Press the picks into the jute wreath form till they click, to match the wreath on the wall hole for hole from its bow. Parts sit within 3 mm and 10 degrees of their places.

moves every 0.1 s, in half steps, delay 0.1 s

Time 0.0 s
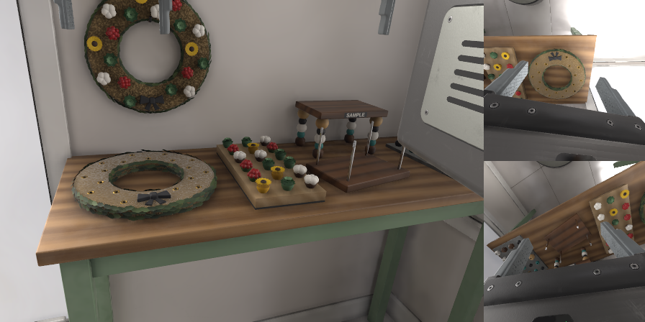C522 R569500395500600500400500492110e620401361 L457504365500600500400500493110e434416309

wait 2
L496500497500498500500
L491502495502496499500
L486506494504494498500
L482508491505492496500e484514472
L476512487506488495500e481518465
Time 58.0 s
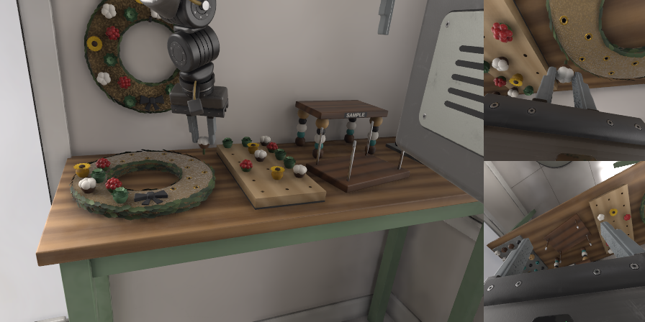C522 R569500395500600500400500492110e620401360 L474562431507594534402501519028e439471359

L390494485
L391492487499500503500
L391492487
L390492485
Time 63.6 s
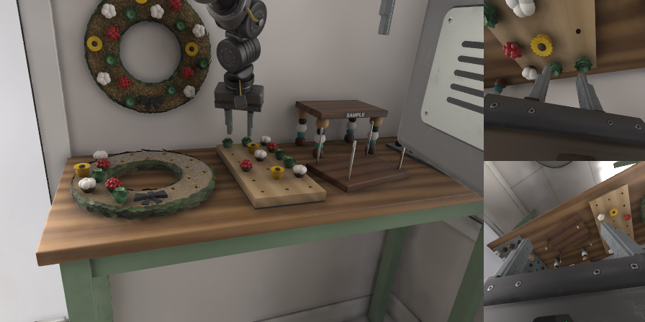C522 R569500395500600500400500492110e620401361 L504565462506594534402500519041e480477384

Le516504505
hold
hold
hold
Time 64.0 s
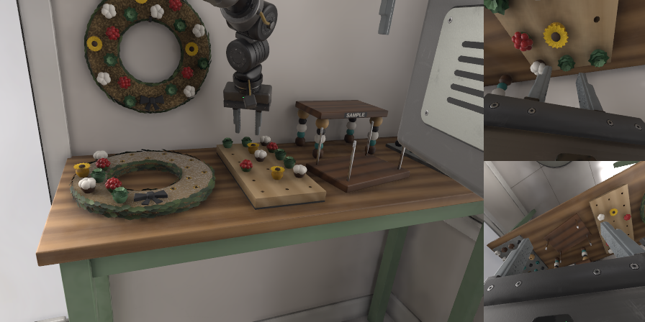C522 R569500395500600500400500492110e620401361 L505565463506594534402500519041e482477385

L500516500
L498532501
L497536499
L498524501
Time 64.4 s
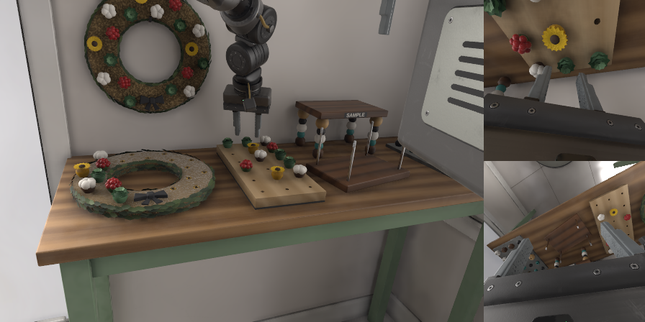C522 R569500395500600500400500492110e620401361 L505569463506594534402500519041e483481385

L500510500
hold
hold
L502500499500500500478
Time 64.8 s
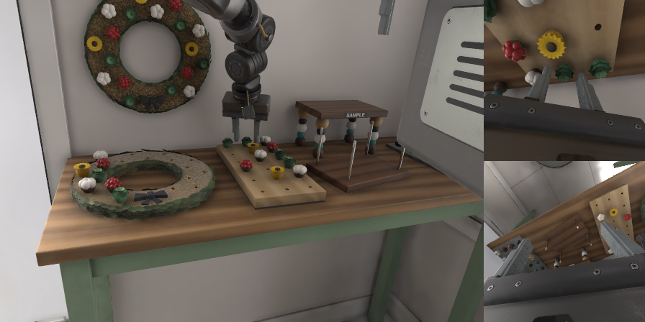C522 R569500395500600500400500492110e620401361 L505571463506594534402500519041e483482385

L500500500
hold
hold
hold
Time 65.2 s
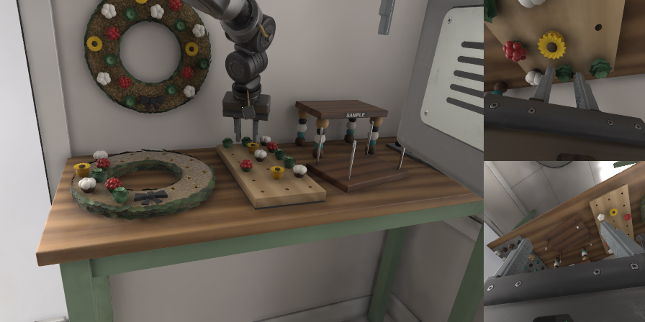C522 R569500395500600500400500492110e620401361 L505571463506594534402500519028e483482385

hold
L500496500
L500472500
L498444496
L480436478500504500500
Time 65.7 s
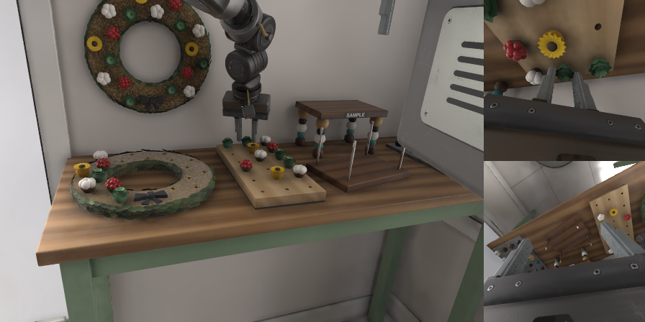C522 R569500395500600500400500492110e620401361 L505568463506594534402500519028e482479385

L460448455500506500500
L435464436499510498500e392458457
L420474428499512498500e389464447
L408486425497514499500e390472438
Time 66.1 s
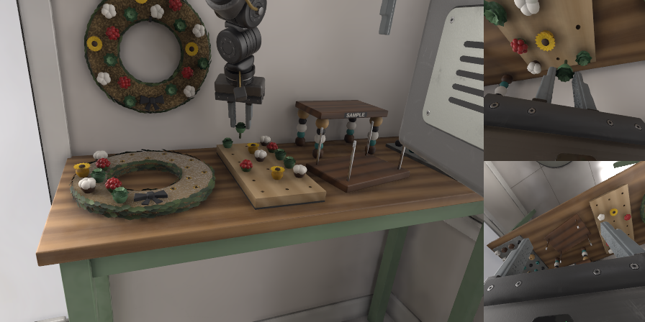C522 R569500395500600500400500492110e620400361 L494558453509594534403500524028e464470377

L404490427498514501500e399482436
L402492432498516501500e406484430
L400496438500516500500
L395498445500516500500
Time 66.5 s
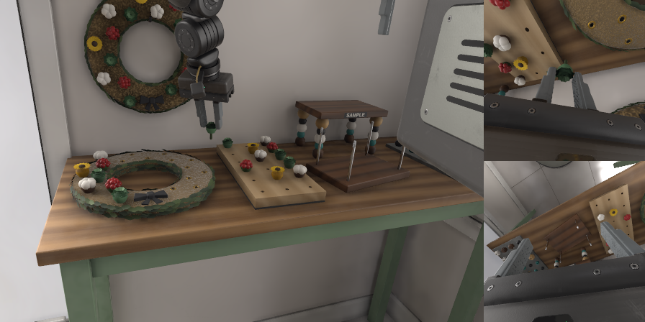C522 R569500395500600500400500492110e620401361 L478556441511594532406500533028e445467364

L390500449500514500500
L389502456498514501500
L388504462500514500500e457498450
L387506469500516500500
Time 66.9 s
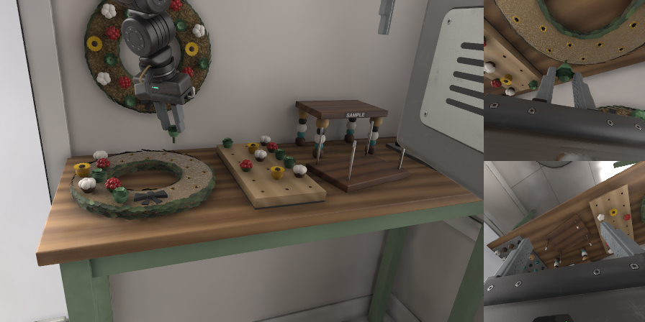C522 R569500395500600500400500492110e620401361 L454557431515594531410500543028e434468353

L388508477500516500500
L407510483498512501500
L432508493500508500500
L466506499
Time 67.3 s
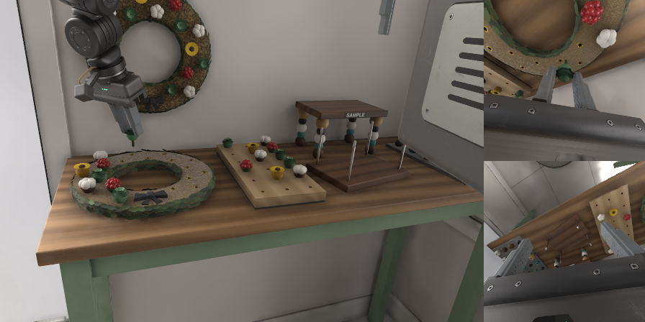C522 R569500395500600500400500492110e620400361 L436558427518594529414501551028e431469349

hold
hold
L502498499
hold
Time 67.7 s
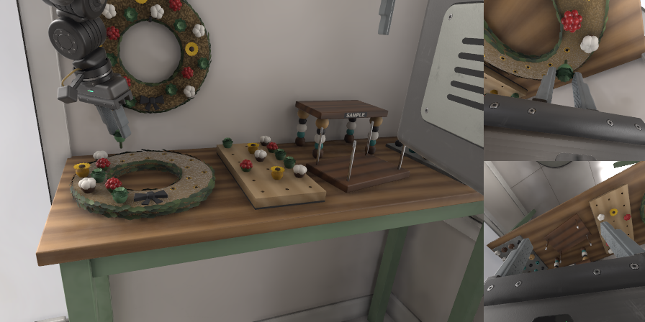C522 R569500395500600500400500492110e620400361 L435559427518594529414500551028e431469349

L500514500
L501538502
L502554504
L501550502
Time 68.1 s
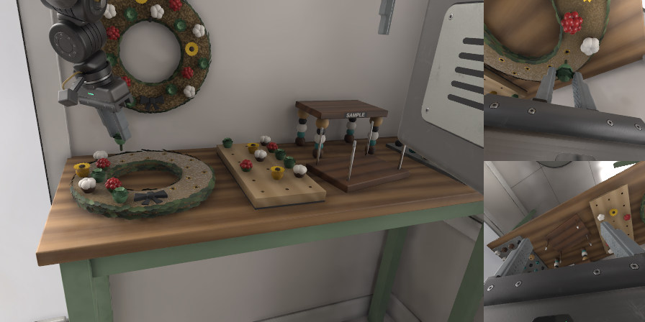C522 R569500395500600500400500492110e620400361 L435564428518594529414501551028e432473350

L500542500
L499536498
L502528499
L502516499
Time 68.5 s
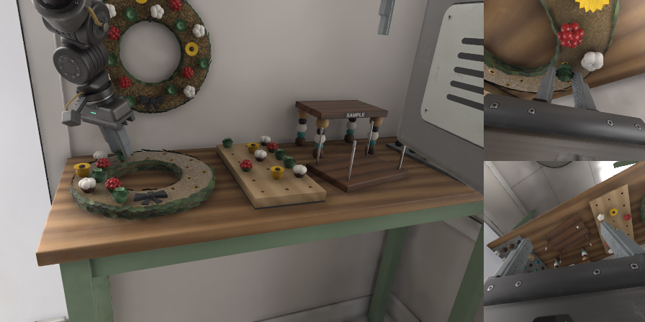C522 R569500395500600500400500492110e620400361 L435571428518594530414500551028e433477351

L500508500
L500496500
L500492500e501484502
L502490499
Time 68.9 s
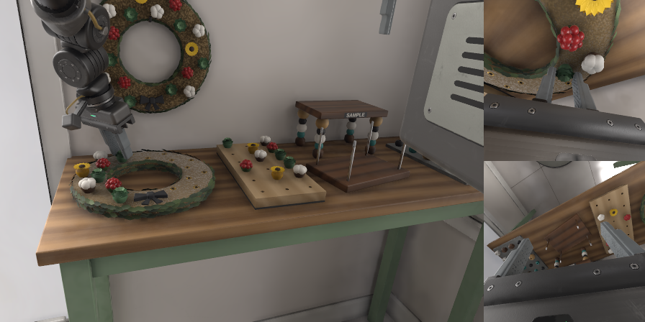C522 R569500395500600500400500492110e620401361 L435571428518594530414500551028e432476351

hold
hold
hold
hold
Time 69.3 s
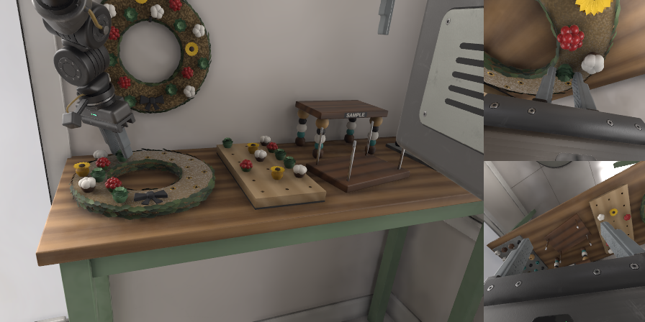C522 R569500395500600500400500492110e620401361 L435570428517594530414500551028e433475351

L500498500
L500500500500500500510
L500500500500500500508
hold
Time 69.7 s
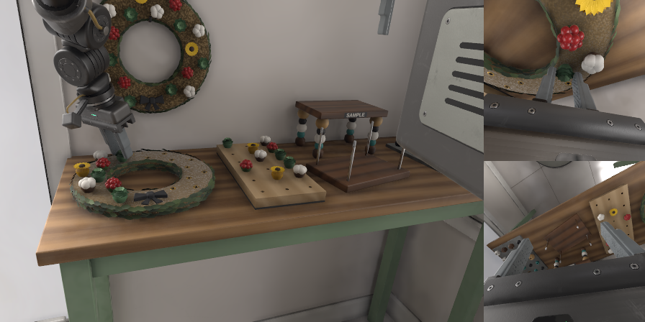C522 R569500395500600500400500492110e620401361 L435570428517594530414500551038e433475351

hold
L501498497
L502476499
L505454502500500500505
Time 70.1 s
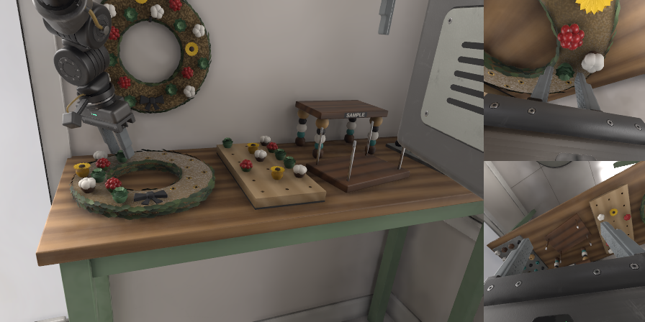C522 R569500395500600500400500492110e620401361 L435569428518594530414500551036e432475351

L527450509500496500500
L554466516500492500500
L584482526500490500500
L600492531500488500500
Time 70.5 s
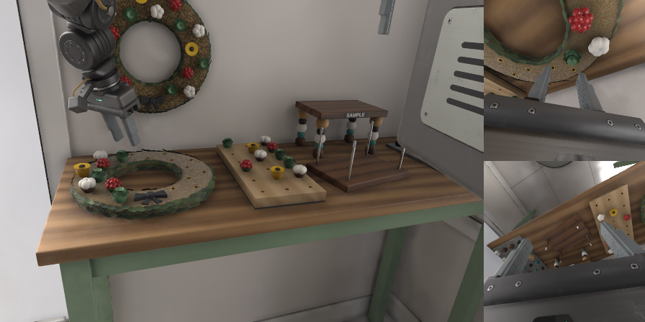C522 R569500395500600500400500492110e620401361 L443562430516594531412500547041e433471352

L610500533500486500500e538494541
L610502533498484501500e538498546
L610504533499484498500e544502550
L610506533499486498500
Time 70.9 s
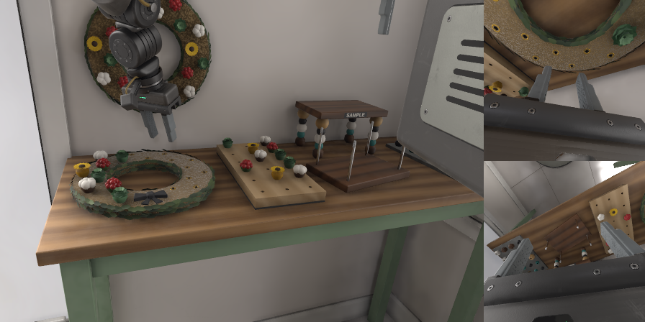C522 R569500395500600500400500492110e620401361 L461562436513594532408500540041e440471360

L608506534500486500500
L608508534500486500500
L608506534500486500500
L610506533500486500500e576508554
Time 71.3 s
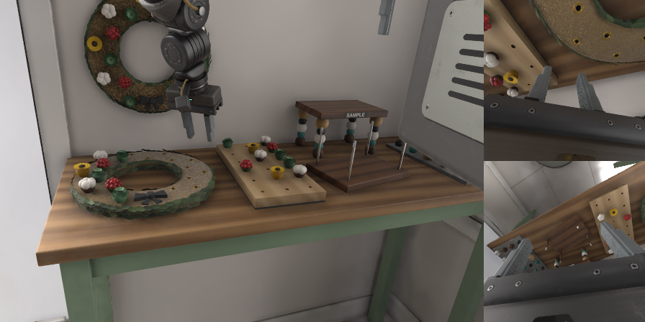C522 R569500395500600500400500492110e620400361 L482563443511594532405500531041e452473370

L610506533500486500500e584506553
L604506531500486500500e585508545
L587504527500488500500e574508537
L562504518500492500500
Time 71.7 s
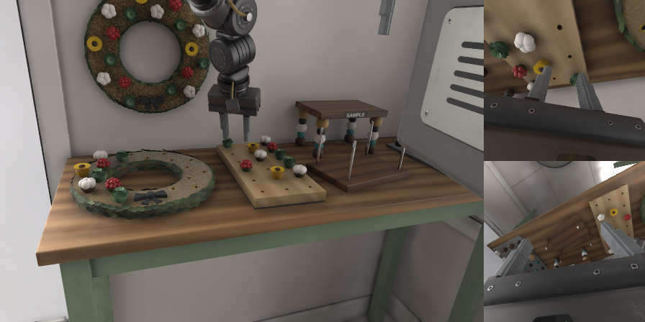C522 R569500395500600500400500492110e620400361 L503564449508594533402500522041e468475379

L532500511
L511498504502498499500
hold
L499500498
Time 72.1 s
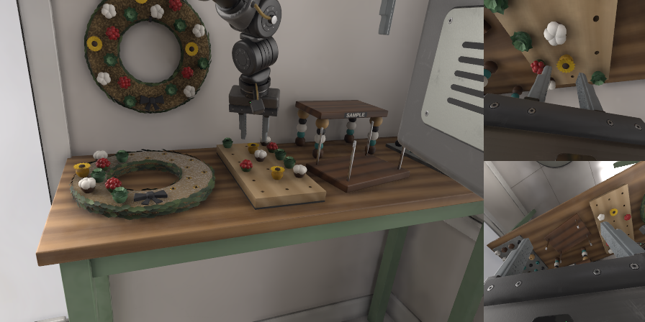C522 R569500395500600500400500492110e620401361 L509565451507594534402500519041e471475381

hold
L500508500
L500526500
L500536500
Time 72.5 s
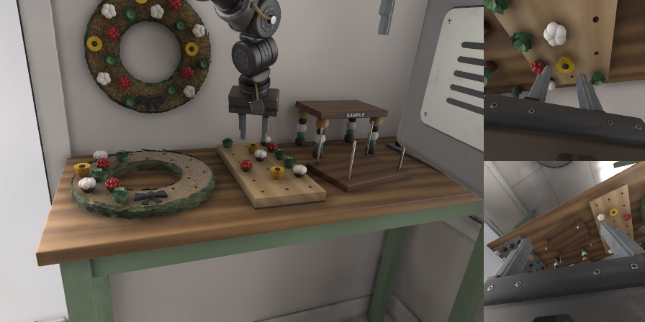C522 R569500395500600500400500492110e620401361 L509567451507594534402500519041e471477381

L500530500
L500516500
hold
hold
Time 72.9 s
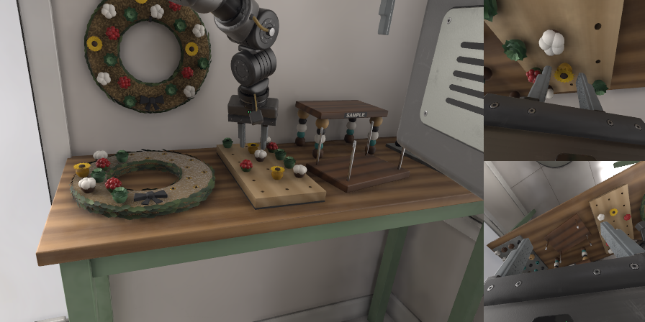C522 R569500395500600500400500492110e620401361 L509571451507594534402500519041e472480381

hold
L500500500500500500478
hold
hold
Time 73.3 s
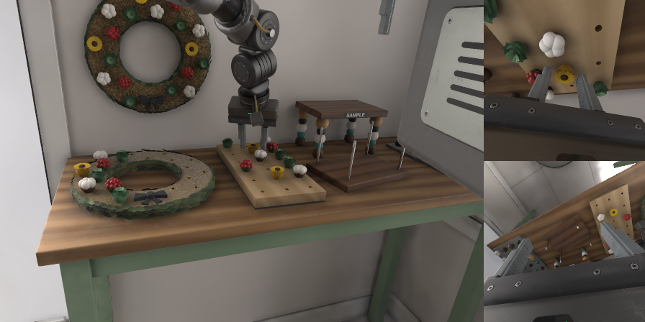C522 R569500395500600500400500492110e620401361 L509571451507594534402500519028e472480381

hold
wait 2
L500484500
L500456500
L481444498500496500500
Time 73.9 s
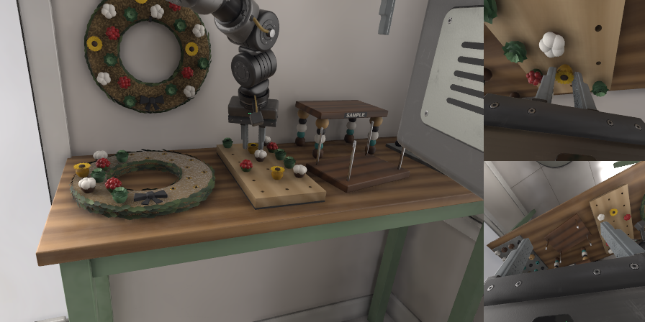C522 R569500395500600500400500492110e620401361 L509568451507594534402500519028e472478381

L449460492498492501500
L414484484498486501500e447480475
L391492482500482500500
L381492480500480500500
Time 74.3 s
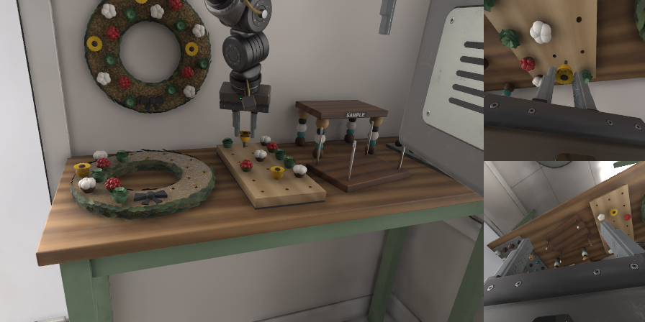C522 R569500395500600500400500492110e620401361 L498563449504594534401500513028e462473377

L379492479500478500500
L379492479500478500500
L379492479500478500500e441492458
L379492479501480502500e446490458
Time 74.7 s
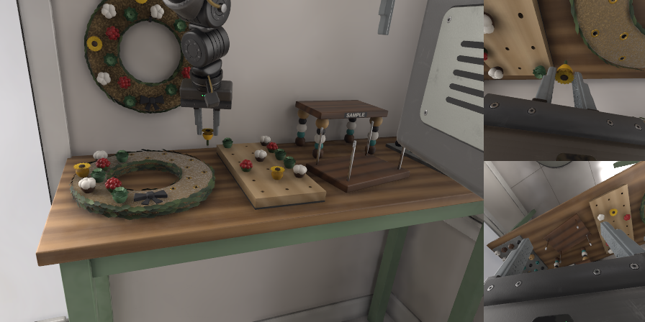C522 R569500395500600500400500492110e620401361 L472561445499594534400500497028e450473368

L379490479501478502500e451492459
L379492479500478500500e456496461
L379492479500478500500
L393494481498482501500
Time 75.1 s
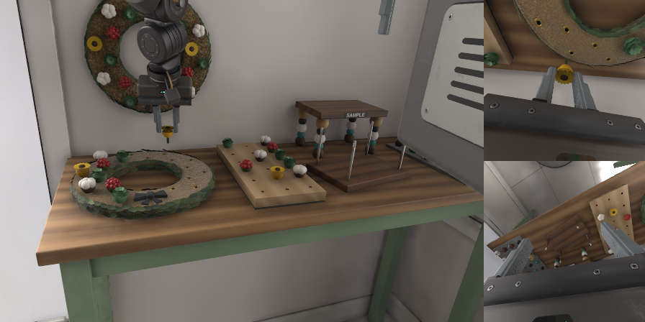C522 R569500395500600500400500492110e620400361 L448559441494594534402500482028e441472361

L414492484499486503500
L449494492500490500500
L478498495
hold
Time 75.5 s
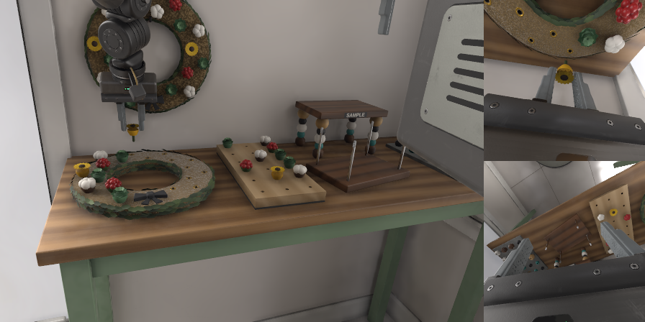C522 R569500395500600500400500492110e620400361 L436558439492594533403500475028e438472358

L500500500
hold
L500504500
L500526500
L500548500
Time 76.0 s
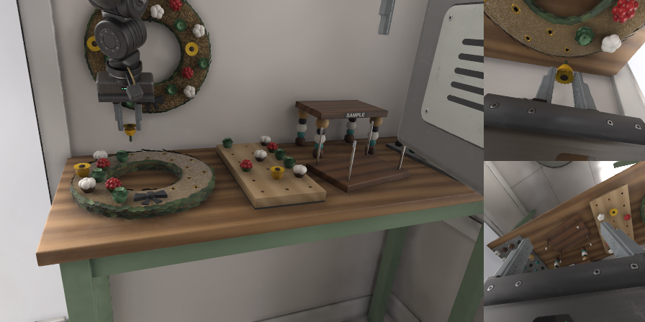C522 R569500395500600500400500492110e620400361 L436559439492594533403500475028e438473358

L500554500
L501546502
L500538500
L502534499
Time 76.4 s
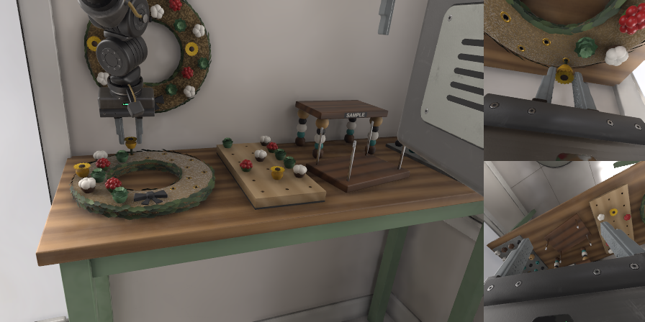C522 R569500395500600500400500492110e620400361 L436570439492594533403500475028e440479359

L499522498
hold
L500500500e502492504
L500492500
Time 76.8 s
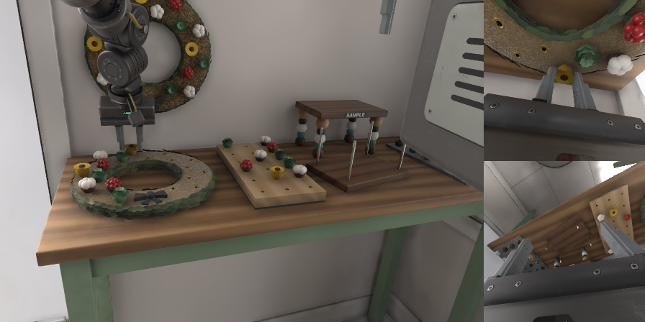C522 R569500394500600500400500492110e620401361 L436571439491594534403500475028e440480359

L500490500
hold
hold
hold
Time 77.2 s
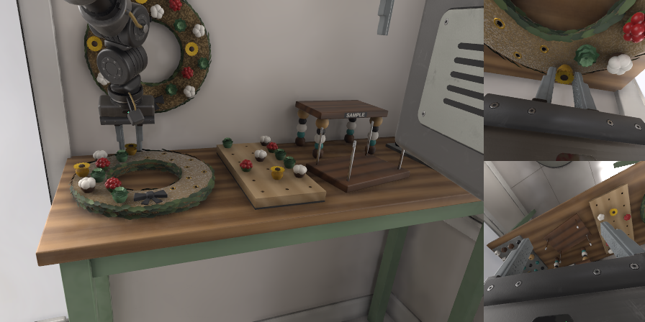C522 R569500395500600500400500492110e620401361 L436571439492594533403500475028e440479360

hold
hold
L500498500
L500500500500500500510
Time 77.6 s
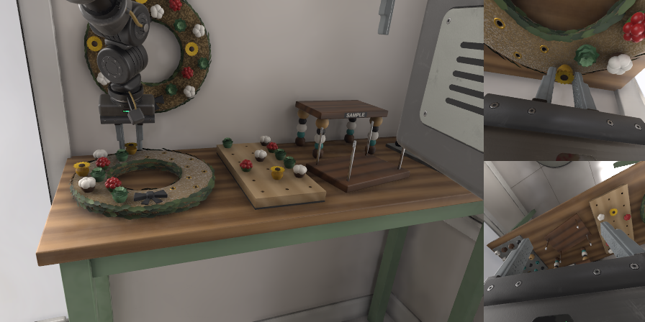C522 R569500395500600500400500492110e620401361 L436570439492594533403500475028e440479360

L502500499500500500508
hold
hold
L499498498
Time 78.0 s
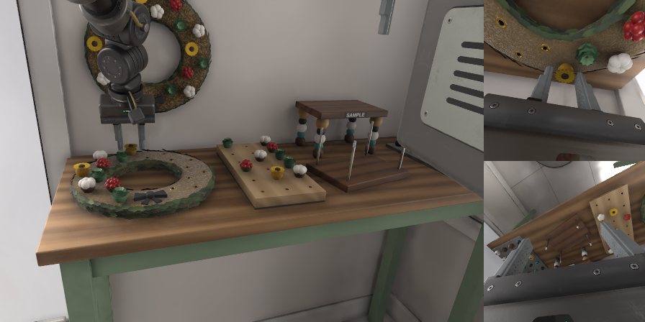C522 R569500395500600500400500492110e620401361 L436570439492594533403500475036e440479360

L500476500
L505456502500502500505
L533458508503504501500
L564482513503506501500
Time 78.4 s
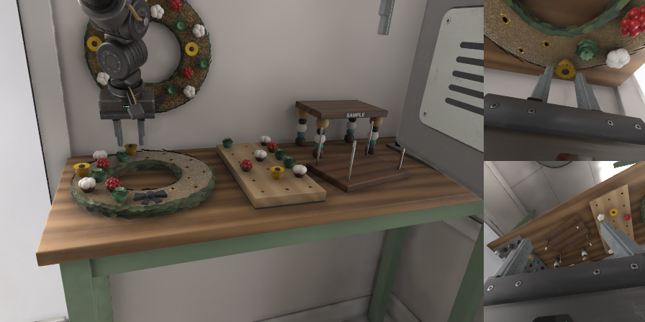C522 R569500395500600500400500492110e620401361 L437565439492594533403500476036e439475359

L596498524503508501500e528496531
L612502532503510501500e541498538
L620500537503512501500e551496544
L620500537503512501500
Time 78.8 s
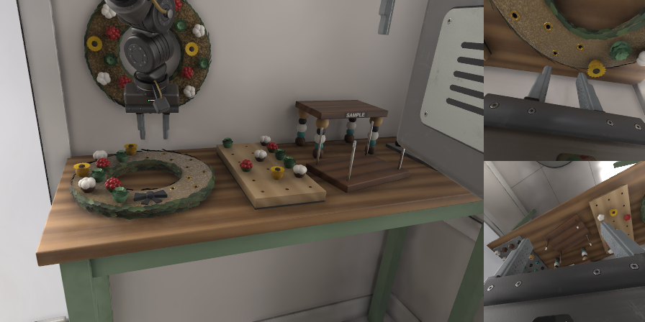C522 R569500395500600500400500492110e620401361 L458564445493593536402500482041e446475366

L620500537504510500500
L619500538504510500500
L618502540504510500500
L619502542503512501500e580506545
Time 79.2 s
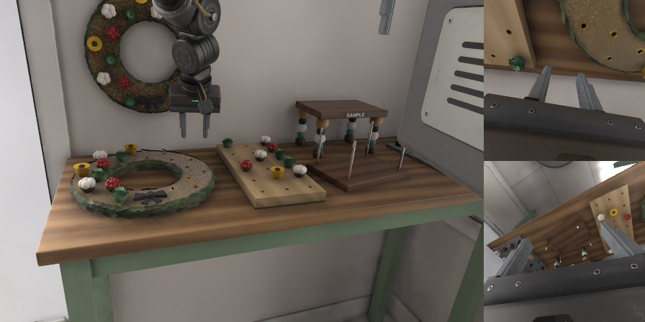C522 R569500395500600500400500492110e620401361 L478564451495592538401500488041e458477374

L618502545503512501500e589504545
L619498547504512500500e592504542
L619500547504510500500e599512538
L611500546504510500500e601510533
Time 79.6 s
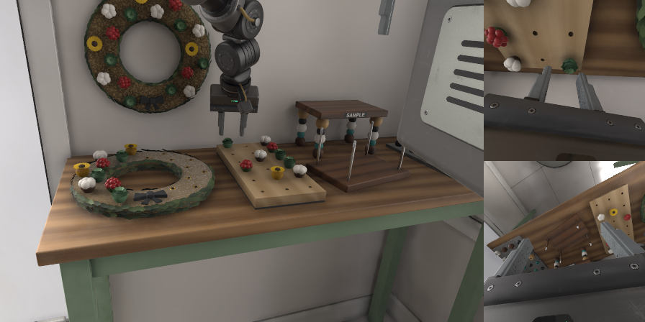C522 R569500395500600500400500492110e620401361 L503565461498591541400500497041e476478383

L593498539504508500500e588512526
L565500528502506499500e568508516
L534500515502504499500e532508507
hold
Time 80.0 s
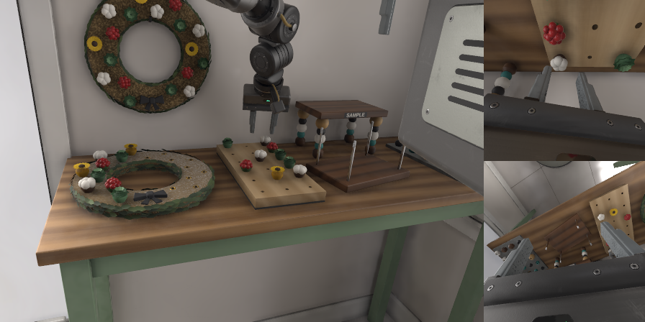C522 R569500395500600500400500492110e620401361 L517565467500591542400500501041e490480386

L500500500
L499498498500500500500
hold
hold
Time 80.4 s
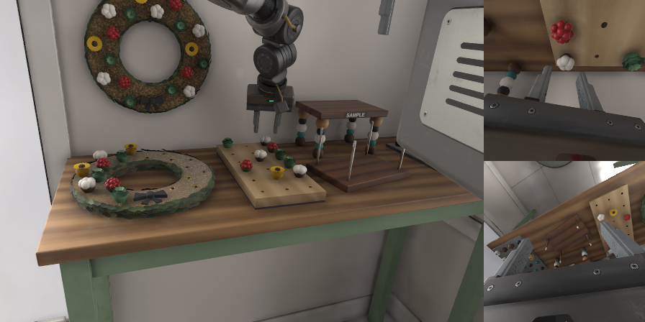C522 R569500395500600500400500492110e620401361 L517565467501591542400500501041e490480386

L500518500
L498534501
L500538500
L500522500
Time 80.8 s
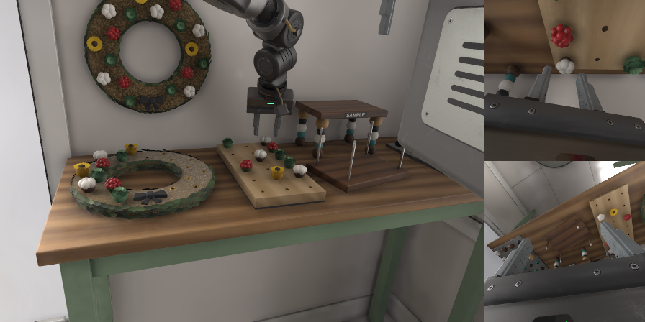C522 R569500395500600500400500492110e620401361 L517569467501591542400500501041e491483386

L500510500
hold
hold
L500500500500500500478
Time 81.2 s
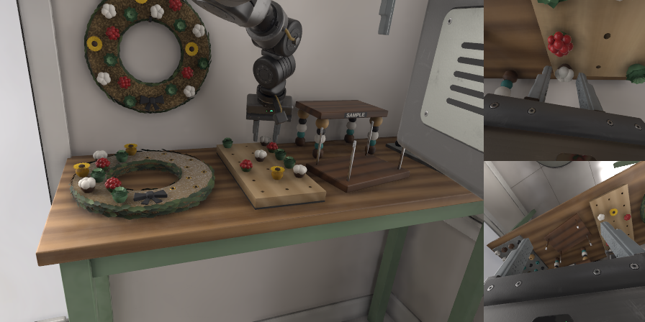C522 R569500395500600500400500492110e620401361 L517571467501591542400500501041e491484386

L500500500
hold
hold
hold
